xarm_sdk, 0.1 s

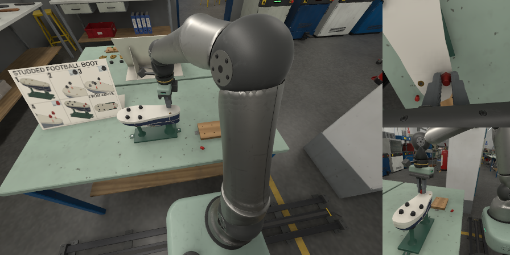R 496 159 182, 1 0 -100, 98 -21 0, 15. Camera 6 138 631, 60 -10 -79, -16 -99 0
arm.set_servo_cartesian([495.8, 159.0, 181.5, 179.7, -0.1, 77.6])
arm.set_gripper_position(112)

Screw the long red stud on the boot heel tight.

arm.set_servo_cartesian([495.4, 158.0, 181.6, 179.7, -0.1, 50.1])
arm.set_gripper_position(0)
